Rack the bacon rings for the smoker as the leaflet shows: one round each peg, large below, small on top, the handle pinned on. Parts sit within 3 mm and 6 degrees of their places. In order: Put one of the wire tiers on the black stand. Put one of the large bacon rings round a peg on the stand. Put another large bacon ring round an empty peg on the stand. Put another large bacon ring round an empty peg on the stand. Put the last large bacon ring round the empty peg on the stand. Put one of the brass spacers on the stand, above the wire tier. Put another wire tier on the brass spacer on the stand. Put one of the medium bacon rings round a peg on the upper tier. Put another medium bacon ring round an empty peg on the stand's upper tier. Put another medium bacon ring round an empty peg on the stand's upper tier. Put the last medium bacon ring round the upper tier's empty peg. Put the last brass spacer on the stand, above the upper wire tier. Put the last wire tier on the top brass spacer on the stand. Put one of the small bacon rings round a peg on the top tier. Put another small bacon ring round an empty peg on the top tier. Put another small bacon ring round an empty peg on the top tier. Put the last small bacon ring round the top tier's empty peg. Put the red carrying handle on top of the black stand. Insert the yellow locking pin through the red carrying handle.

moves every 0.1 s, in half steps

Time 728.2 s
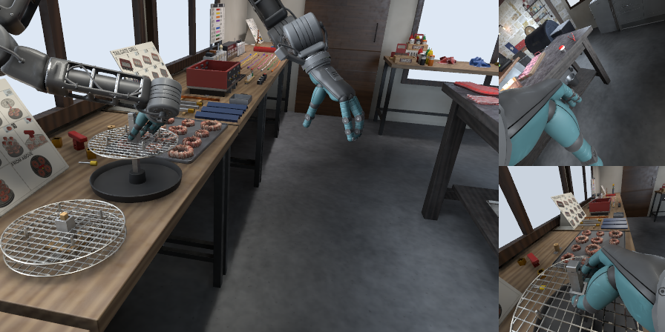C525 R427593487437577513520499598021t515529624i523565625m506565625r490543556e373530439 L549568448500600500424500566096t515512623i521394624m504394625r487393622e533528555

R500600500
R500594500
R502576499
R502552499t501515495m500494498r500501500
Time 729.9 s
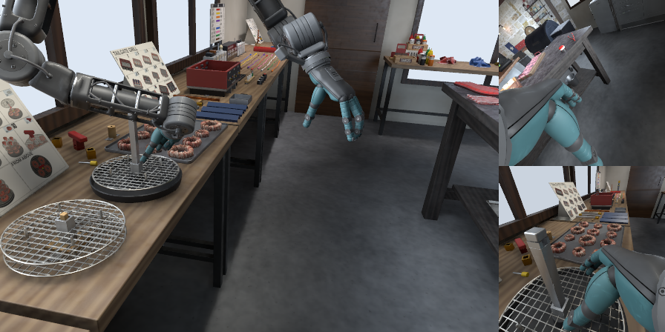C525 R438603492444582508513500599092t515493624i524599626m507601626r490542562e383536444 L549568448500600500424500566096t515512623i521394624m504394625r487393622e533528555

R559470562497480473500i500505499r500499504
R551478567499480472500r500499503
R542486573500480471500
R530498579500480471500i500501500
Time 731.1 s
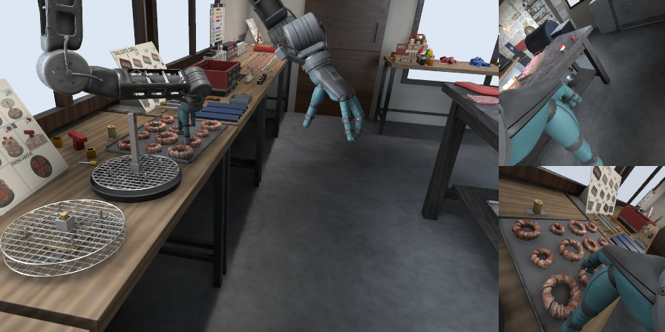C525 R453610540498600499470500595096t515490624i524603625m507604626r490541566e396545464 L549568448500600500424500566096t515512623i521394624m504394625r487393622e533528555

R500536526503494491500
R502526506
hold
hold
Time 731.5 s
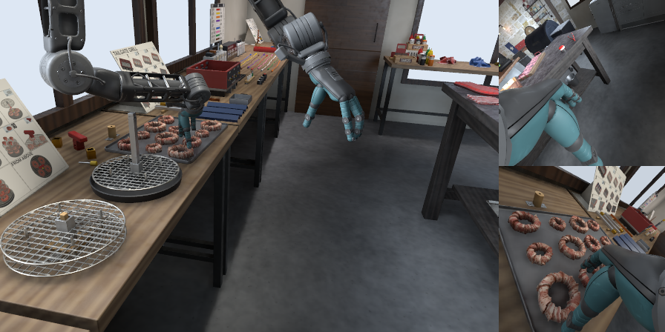C525 R453614542500600500469500595096t515490624i524603625m507604626r490541566e397545466 L549568448500600500424500566096t515512623i521394624m504394625r487393622e533528555

hold
hold
Re517498479
R498500501e538494456
Re552490445
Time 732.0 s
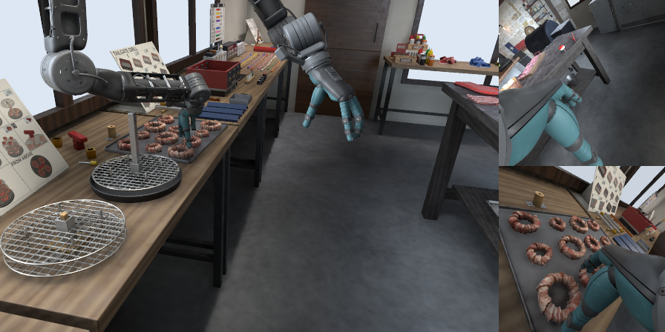C525 R453614542501600500469501595096t515490624i524603625m507604626r490541566e401545462 L549568448500600500424500566096t515512623i521394624m504394625r487393622e533528555

Re556486447
R497500499e560482449
Re563480454
Re564478459
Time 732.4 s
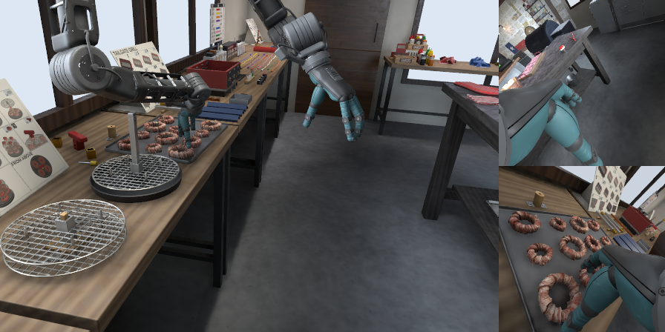C525 R453614542501600499469501595096t515490624i524603625m507604626r490541566e413541452 L549568448500600500424500566096t515512623i521394624m504394625r487393622e533528555

R498500501501500502500e567474464
Re570470469
R499500498e571468473
Re570466479
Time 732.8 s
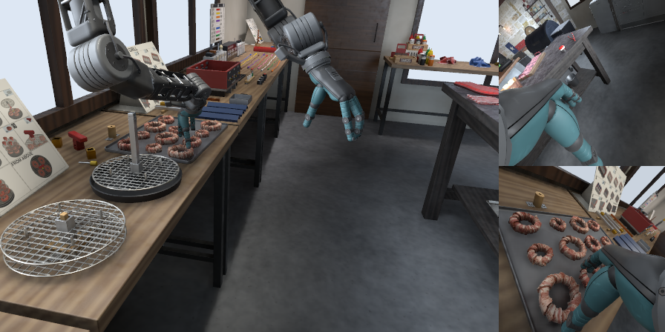C525 R453614542500600500469500595096t515490624i524603625m507604626r490541566e427535445 L549568448500600500424500566096t515512623i521394624m504394625r487393622e533528555

R499500498e549474487
hold
hold
hold
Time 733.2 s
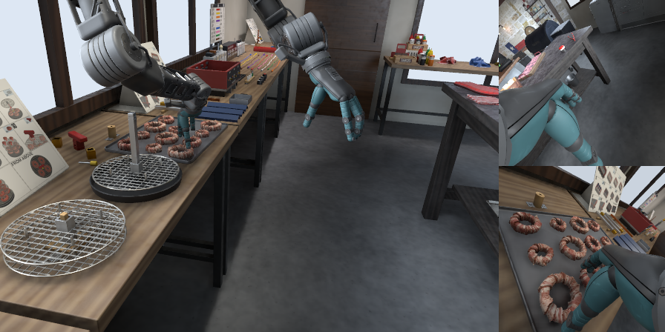C525 R453614542500600500469500595096t515490624i524603625m507604626r490541566e433532443 L549568448500600500424500566096t515512623i521394624m504394625r487393622e533528555

hold
R485490495500494500500
R468480492500488500500e482502488
R452470488500484500500e469504482
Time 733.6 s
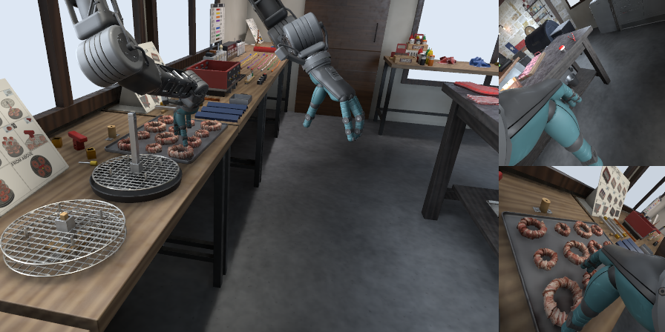C525 R449611540500600500464500593096t515490624i524603625m507604626r490541566e432532442 L549568448500600500424500566096t515512623i521394624m504394625r487393622e533528555

R446464487500482500500e473500480
R455468489500484500500
R468478492498488501500
R481488496
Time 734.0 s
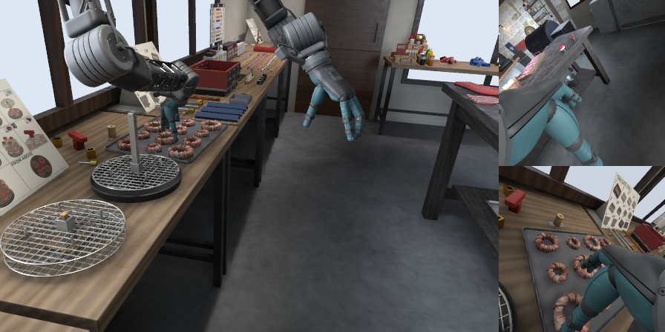C525 R441605539500600500455500589096t515490624i524603625m507604626r490541566e428531438 L549568448500600500424500566096t515512623i521394624m504394625r487393622e533528555

hold
R500500500500500500500
hold
hold
hold
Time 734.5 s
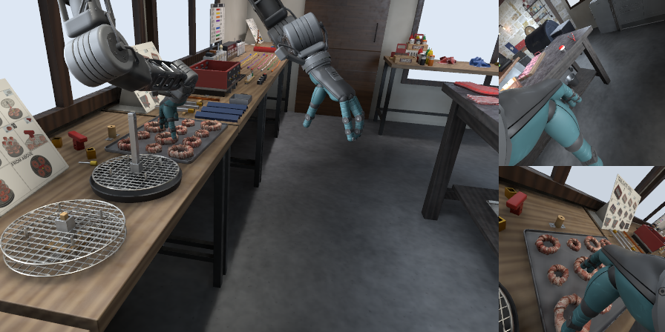C525 R440605539500600500455500589096t515490624i524603625m507604626r490541566e428531438 L549568448500600500424500566096t515512623i521394624m504394625r487393622e533528555

B499503497
B494511490
B487522480
B481533469
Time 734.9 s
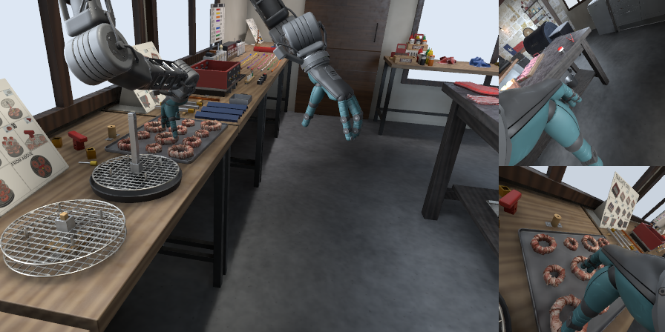C525 R441605543500600500457500590096t515490624i524603625m507604626r490541566e426531443 L548567449500600500426500568096t515512623i521394624m504394625r487393622e534528557

B475542460
R503500501 B469549453
B464553449
B461554447
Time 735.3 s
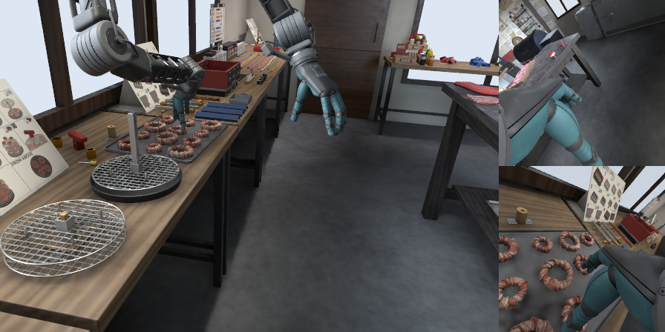C525 R447605565500600500469500595096t515490624i524603625m507604626r490541566e419531467 L540568458500600501435500576096t515512623i521394624m504394625r487393622e541528566

R500500500 B459552448
B460547451
B463540456
B469532463
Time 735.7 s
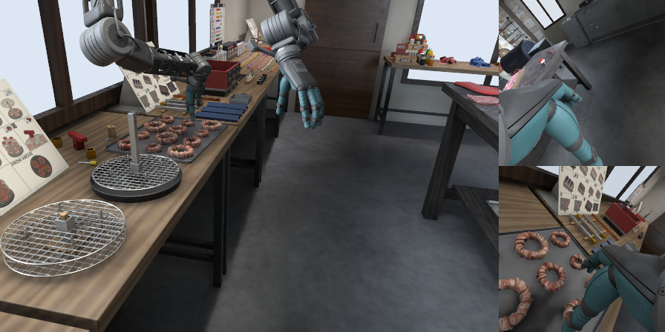C525 R453605589500600500483500598096t515490624i524603625m507604626r490541566e412531496 L530568471500600501447500585096t515512623i521394624m504394625r487393622e546528578

B476523472
B485513483
hold
hold
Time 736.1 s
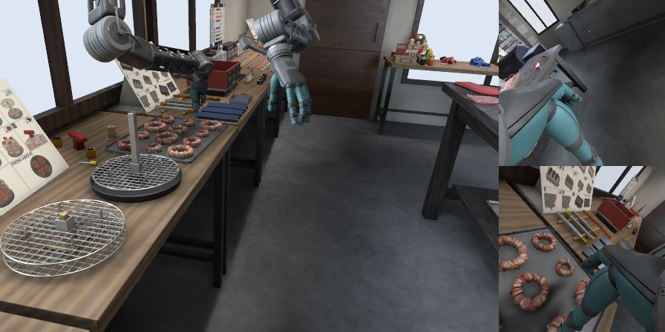C525 R455605599500600500488500599096t515490624i524603625m507604626r490541566e409531508 L526568476500600500452500588096t515512623i521394624m504394625r487393622e548528582

hold
hold
hold
hold
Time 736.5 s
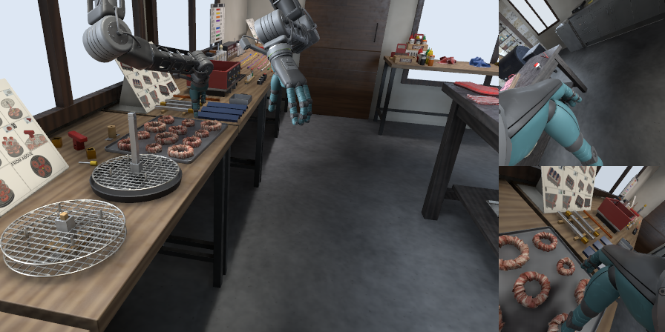C525 R455605598500600500488500599096t515490624i524603625m507604626r490541566e409531508 L526568475500600500452500588096t515512623i521394624m504394625r487393622e548528581

R476502504500492500500
R449504507500484500500
R421508511500474500500
R405510512500468500500
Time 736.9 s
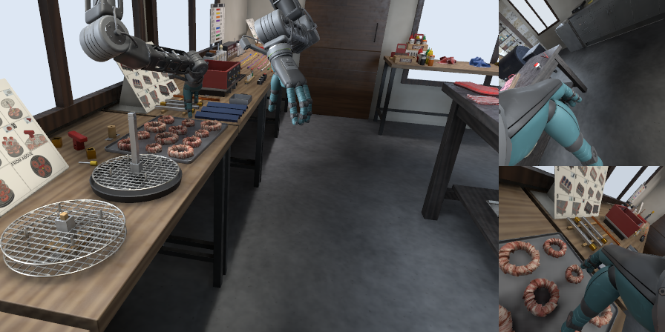C525 R446606599500600500478500598096t515490624i524603625m507604626r490541566e406531507 L526568475500600500452500588096t515512623i521394624m504394625r487393622e548528581

R397510514500464500500
R394510514500464500500
R399514513500466500500e454512513
R406518513500470500500e430520529
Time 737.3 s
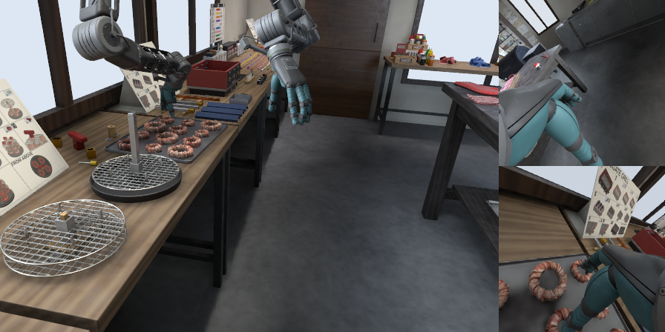C525 R427608602501600500457500590096t515490624i524603625m507604626r490541566e401532507 L526568475500600500452500588096t515512623i521394624m504394625r487393622e548528581

R434526512501478502500e443518530
R467534505500488500500e469512525
R494526499e486508516
hold
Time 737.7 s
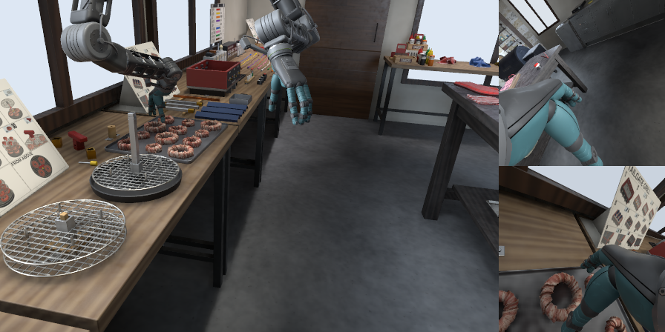C525 R416614603500600500445500584096t515490624i524603625m507604626r490541566e392534512 L526568475500600500452500588096t515512623i521394624m504394625r487393622e548528581

hold
hold
hold
hold
